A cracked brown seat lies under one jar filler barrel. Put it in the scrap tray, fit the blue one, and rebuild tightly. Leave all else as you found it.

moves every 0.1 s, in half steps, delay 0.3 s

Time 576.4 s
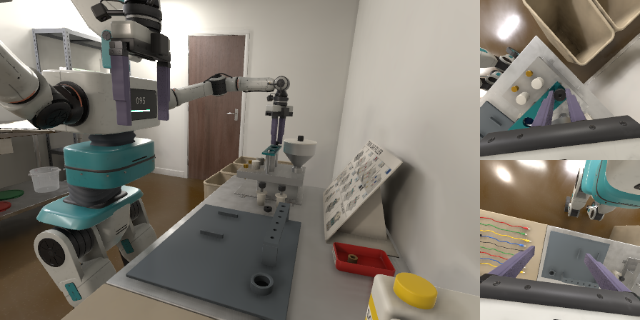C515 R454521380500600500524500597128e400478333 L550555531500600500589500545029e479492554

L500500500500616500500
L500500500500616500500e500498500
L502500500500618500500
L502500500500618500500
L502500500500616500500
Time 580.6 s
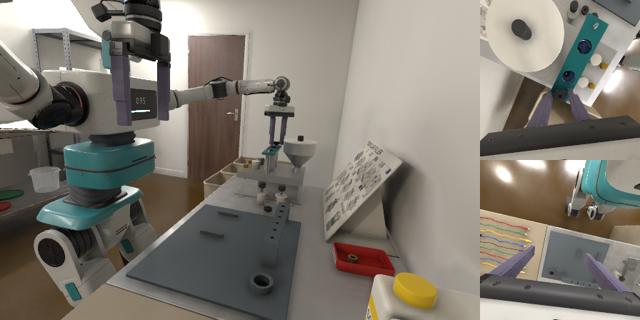C515 R454521380500600500524500597128e400478333 L550555531500600500413500451040e480496555

L500500500500382500500e498490498
L500500500500384500500
L500500500500384500500
L500500500500382500500
L500500500500382500500
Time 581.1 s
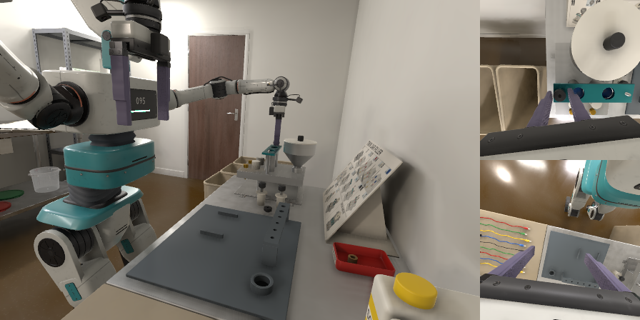C515 R454521380500600500524500597128e400478333 L550555531500600500506500400040e479495555

L500500500500384500500
L500500502500384500500
L500500500500384500500e498488496
L500500500500384500500
L500498500500382500500
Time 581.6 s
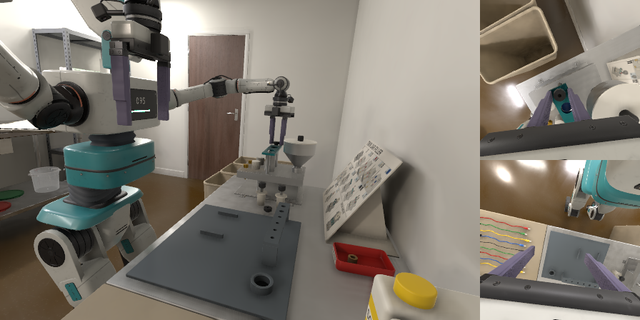C515 R454521380500600500524500597128e400478333 L550555531500600500592500461040e479494555

L500500500500390500500
L500500500500434500500
L500500500500478500500
hold
hold
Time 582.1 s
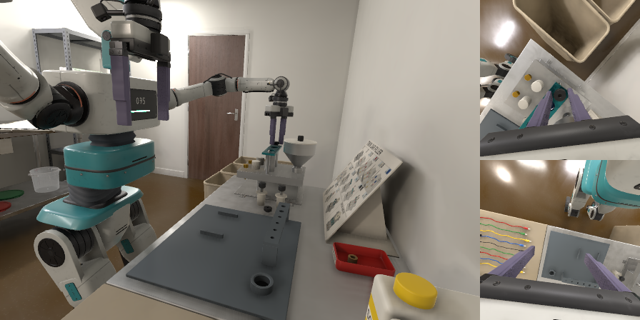C515 R454521380500600500524500597128e400478333 L550555531500600500580500560040e478492554

L500500500500502500460
L500500500500504500500
L500500500500508500500
L500500500500518500500
L500500500500556500500
L500500500500596500500
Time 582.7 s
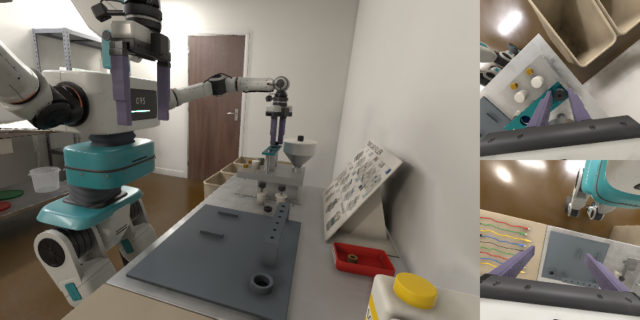C515 R454521380500600500524500597128e400478333 L550555531500600500578500562040e479492554

L500500500500614500500
L500500500500616500500
L500500500500616500500e504500498
L500500500500618500500
L502500500500618500500
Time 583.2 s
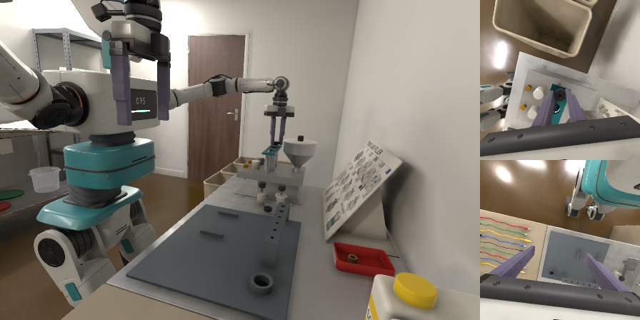C515 R454521380500600500524500597128e400478333 L550555531500600500600500492029e479494555

L502500500502616500500
L502500500500616500500
L502500500500618500500
L502500500500618500500
L502500498500616500500e500498498
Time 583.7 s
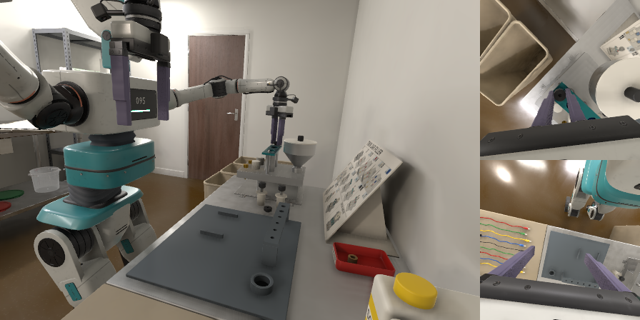C515 R454521380500600500524500597128e400478333 L550555531500600500537500407029e479495555

L502500498500616500500
L502500498500618500500
L502500498500618500500
L502500498500618500500
L500500498500618500500
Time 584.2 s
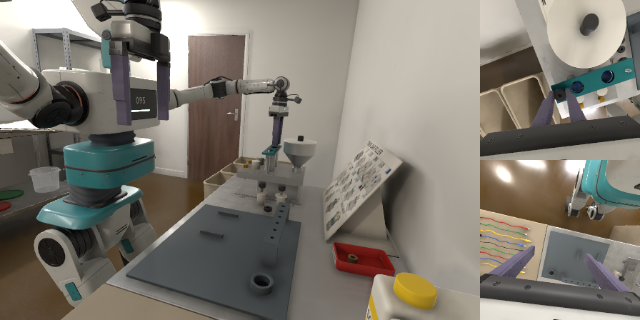C515 R454521380500600500524500597128e400478333 L550555532500600500433500426029e479496555

L500500498500616500500
L500500498500616500500
L500500498500618500500e502498498
L500500498500618500500
L500500498500618500500
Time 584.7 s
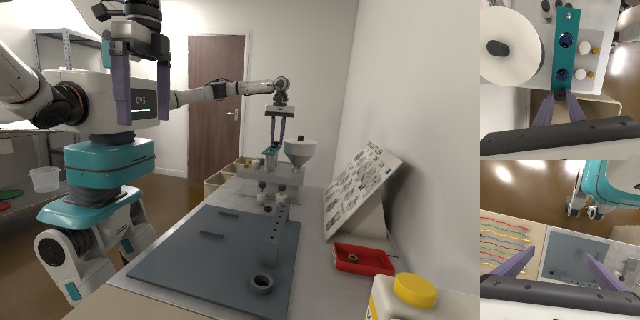C515 R454521380500600500524500597128e400478333 L550555532500600500404500528029e480498556

L500500498500618502500
L500500498500608502500
L500500498500566500500
L500500498500524500500
hold
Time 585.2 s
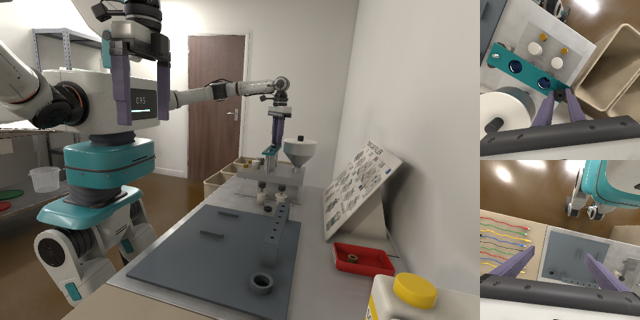C515 R454521380500600500524500597128e400478333 L550555532500600500483500599029e480499555

hold
L500500500500498500511
L500500500500496500500
L500500500500492500500
L500500500500482500500
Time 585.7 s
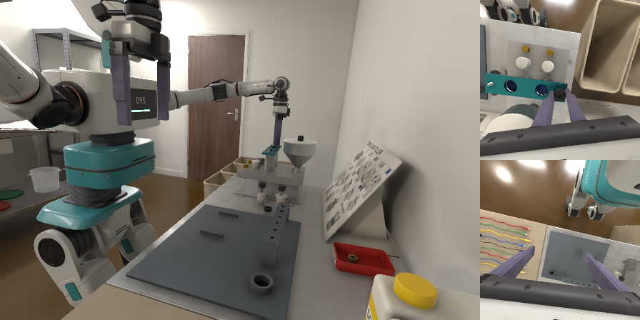C515 R454521380500600500524500597128e400478333 L550555532500600500503500600029e480499555

L500500500500444500500
L500500500500402500500e496490500
L500500500500386500500
L500500500500384500500
L500500500500382500500
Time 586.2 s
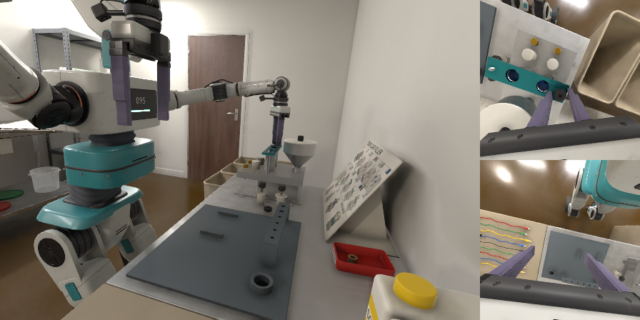C515 R454521380500600500524500597128e400478333 L550555531500600500461500592040e480498555

L500500500500382500500
L500500500500384500500
L500500500500384500500
L500500500500384500500e496490500
L500500500500384500500
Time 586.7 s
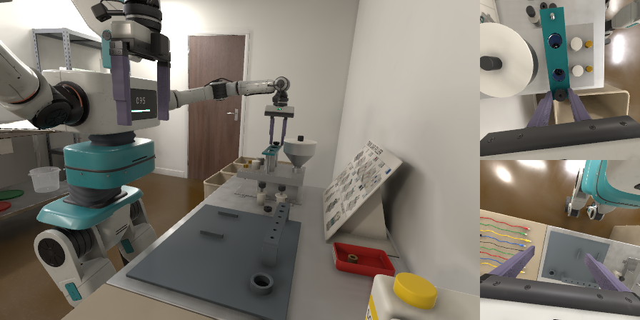C515 R454521380500600500524500597128e400478333 L550555531500600500400500505040e480498555

L500500500500382498500
L500500500500382500500
L500500500500384500500
L500500500500384500500
L500500500500384500500
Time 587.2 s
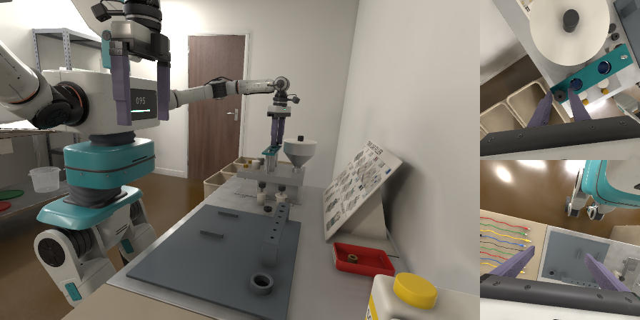C515 R454521380500600500524500597128e400478333 L550555531500600500452500412040e479496555

L500500500500382500500e498490498
L500500500500382500500
L500500500502384500500
L500500500500384500500
L500500500500384500500
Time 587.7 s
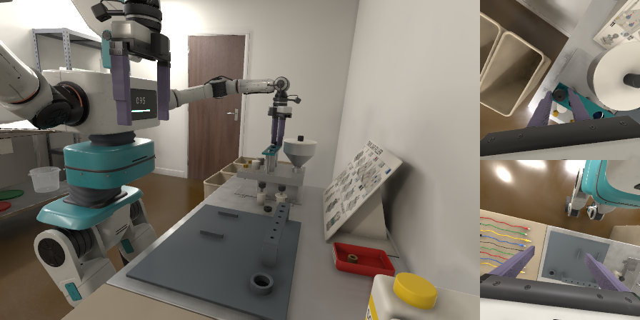C515 R454521380500600500524500597128e400478333 L550555531500600500558500419040e479495555

L498500502500382500500
L500500500500382500500e496488498
L500500500500384500500
L500498500500392500500
L500500500500432500500
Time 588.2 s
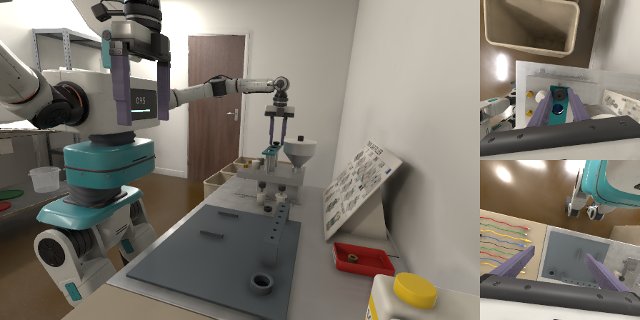C515 R454521380500600500524500597128e400478333 L550555531500600500599500517040e479493555

hold
hold
hold
L500500500500502500460
hold
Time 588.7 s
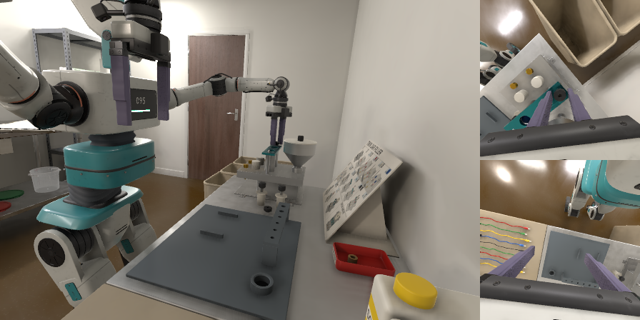C515 R454521380500600500524500597128e400478333 L550555531500600500577500563040e479492554

L500500500500506500500
L500500500500520500500
L500500500500558500500
L500500500500596500500
L500500500500612500500
L500500500500616500500
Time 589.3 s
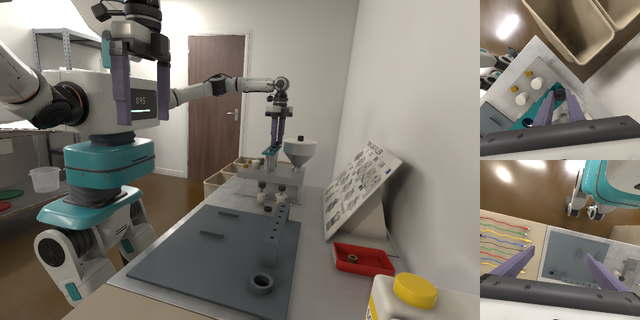C515 R454521380500600500524500597128e400478333 L550555531500600500589500545028e479493554

L500500500500618500500
L500500500500618500500e502500498
L502500500502616500500
L502500500502616500500
L502500500500618500500
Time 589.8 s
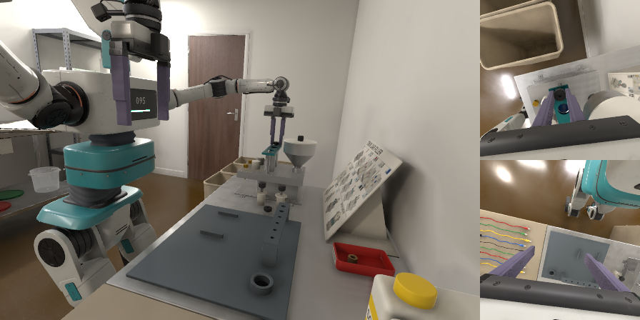C515 R454521380500600500524500597128e400478333 L550555531500600499580499440028e479494555

L502500500500618500500
L502500500500616500500
L502500498500616500500
L502500498500618500500e502498496
L502500498500618500500
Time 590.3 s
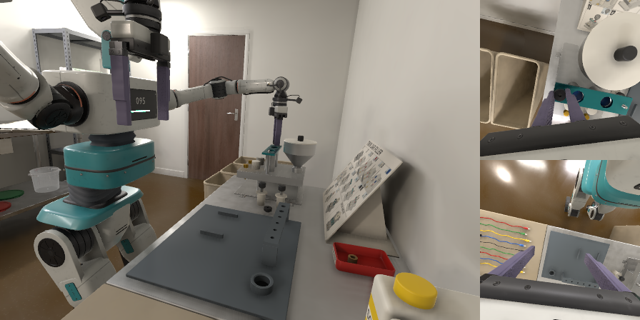C515 R454521380500600500524500597128e400478333 L550555532500600500482500402028e479496556

L502500498500618500500
L502500498500618500500
L502500498500616500500
L500500498500616500500
L500500498500618500500
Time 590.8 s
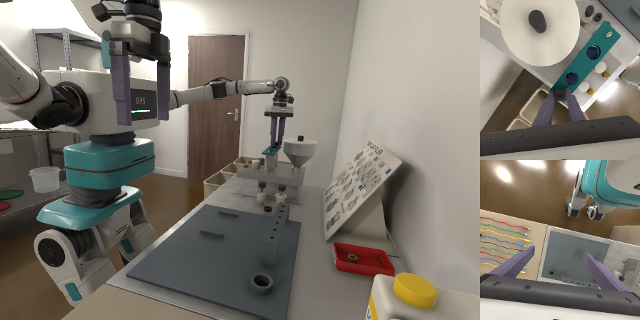C515 R454521380500600500524500597128e400478333 L550555532500600500403500474028e479497556

L500500498500618500500e502498498
L500500498500616500500
L500500498500616500500
L500500498500618500500
L498500498500610500500
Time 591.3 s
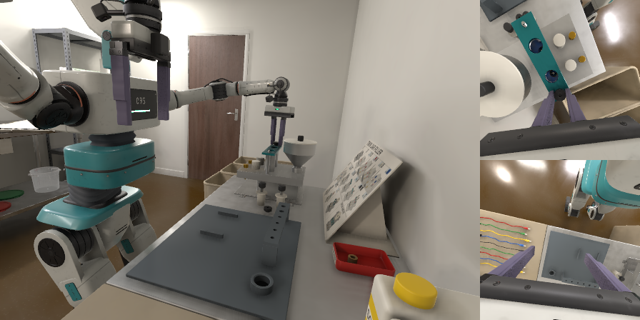C515 R454521380500600500524500597128e400478333 L550555532500600500434500575028e480498556

L498500498500568500500
hold
hold
L498500500500500500500
hold
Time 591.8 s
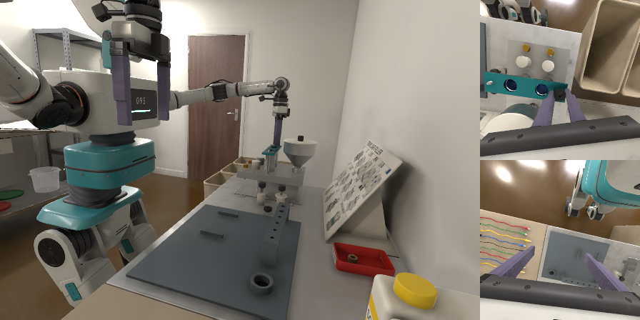C515 R454521380500600500524500597128e400478333 L550555532500600500503500600028e480499556

L498500500500500500512
L498500498500498500500
L498500498500496500500
L498500500500492500500
L500500500502480500500
L502500502500442500500
L500500500500402500500e500492498
L500500500500386500500
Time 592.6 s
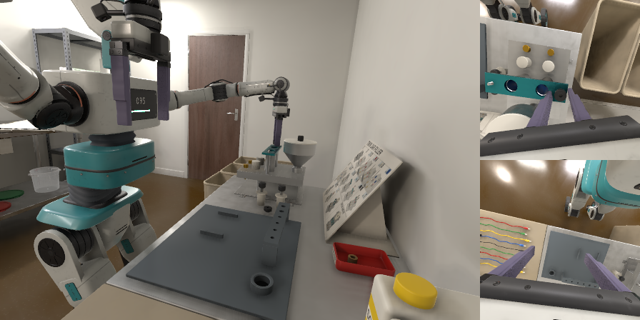C515 R454521380500600500524500597128e400478333 L550555531500600500499500600040e480499556

L500500500500384500500
L500500500500384500500
L500500500500382500500
L500500500500382500500
L500500500500384500500e496490500
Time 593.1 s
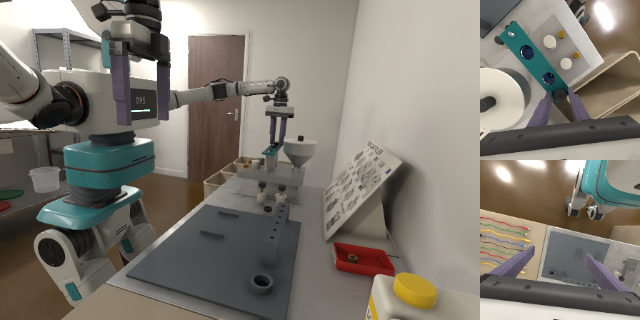C515 R454521380500600500524500597128e400478333 L550555531500600500418500557040e480498555

L500500500500384498500
L500500500500384498500
L500500500500382500500
L500500500500382500500
L500500500500384500500
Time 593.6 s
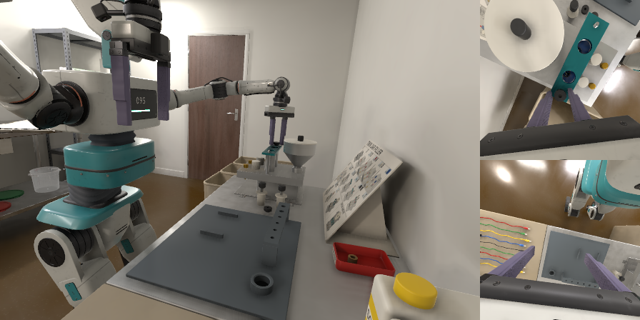C515 R454521380500600500524500597128e400478333 L550555531500600500413500451040e479497555

L500500500500384500500e498490498
L500500500500384500500
L500500500500384500500
L500500500500382500500
L500498500500382500500
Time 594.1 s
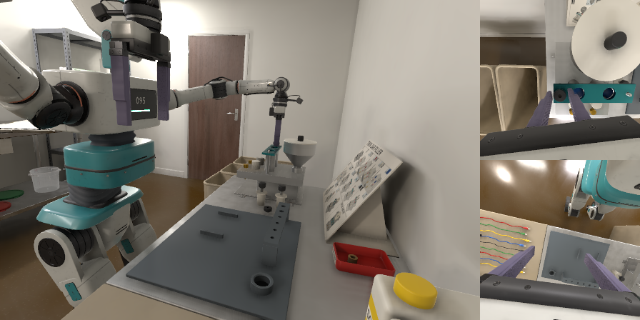C515 R454521380500600500524500597128e400478333 L550555531500600500506500400040e479495555

L500500500502384500500
L500500500502384500500
L500500500500382500500e496488498
L500500500500382500500
L500500500500384500500
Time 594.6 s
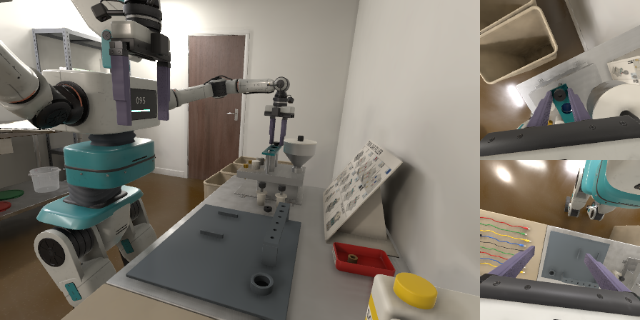C515 R454521380500600500524500597128e400478333 L550555531500600500592500461040e479494555

L500500500500392500500
L500500500500432500500
hold
hold
hold
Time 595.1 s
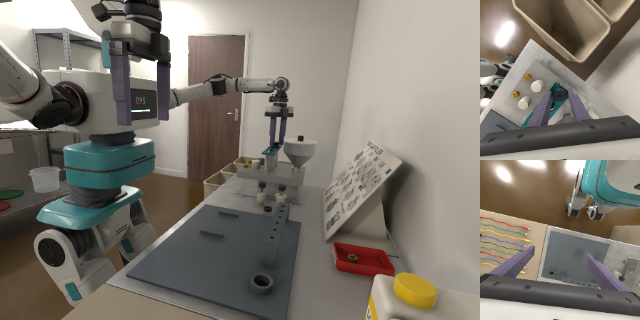C515 R454521380500600500524500597128e400478333 L550555531500600500580500560040e479492554

L500500500500502500460
hold
L500500500500506500500
L500500500500520500500
L500500500500556500500
L500500500500594500500
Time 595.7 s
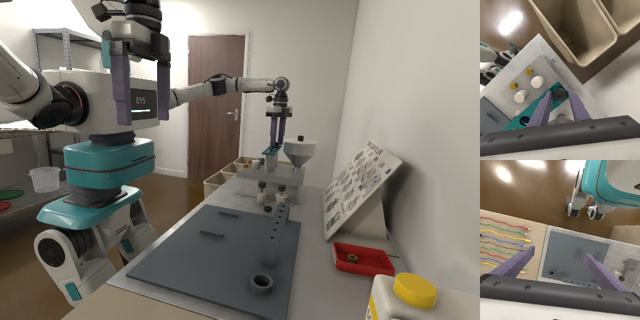C515 R454521380500600500524500597128e400478333 L550555531500600500578500563040e479492554

L500500500500612500500
L500500500500616500500
L500500500500616500500e500500500
L500500500500614500500
L502500500500614500500
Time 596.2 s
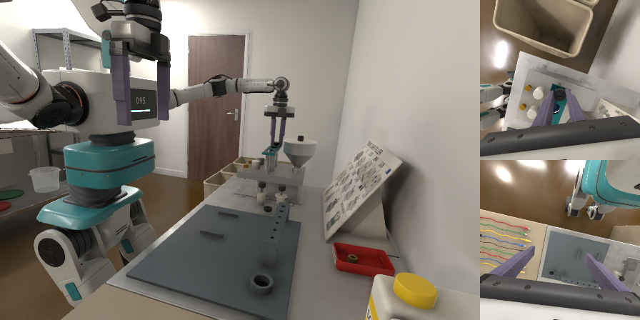C515 R454521380500600500524500597128e400478333 L550555531500600500600500493029e479494555

L502500500500616500500
L502500500500616500500
L502500500500614500500
L502500500500614500500
L502500498500616500500
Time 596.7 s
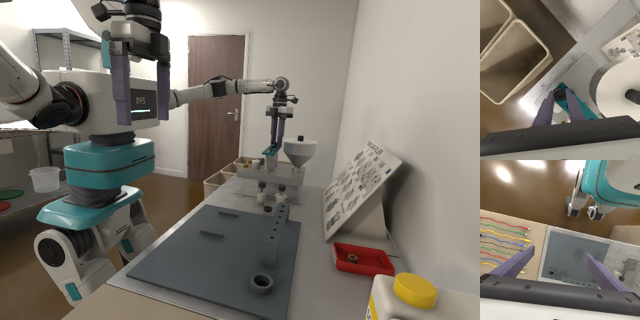C515 R454521380500600500524500597128e400478333 L550555531500600500539500408029e479496555

L502500498500616500500e502496496
L502500498500614500500
L502500498500614500500
L502500498500614500500
L502500498500600500500
